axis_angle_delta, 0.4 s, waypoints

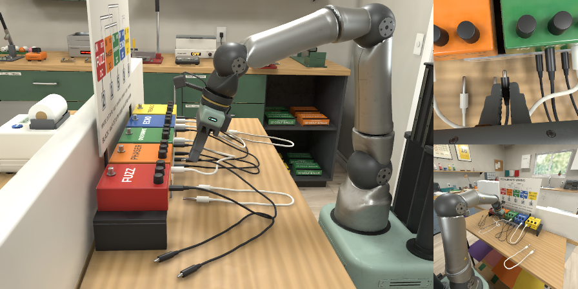R 521 130 79, 34 0 -94, -1 -100 0, 10. Camera 536 941 409, -7 -93 -35, -100 7 3

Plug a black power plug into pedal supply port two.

position: 0.9 -1.5 -4.0; rotation: 0.04 -0.98 -0.21 0.1; gripper: 0.0
